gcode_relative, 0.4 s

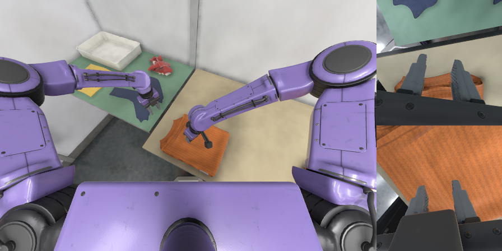R 359 -19 910, 6 12 -99, 67 -74 -5, 40. L 529 191 910, -3 -7 -100, 67 -74 3, 40. Base. Head 0 62. Camera 115 0 1499, 47 0 -88, 0 -100 0

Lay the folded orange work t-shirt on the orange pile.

T1 G91 G1 X23.4 Y-17.0 Z-1.5 A-2.9 B-0.3 C15.5 S40.1
T2 G91 G1 X-25.3 Y15.9 Z-1.7 A0.1 B1.1 C15.6 S40.0
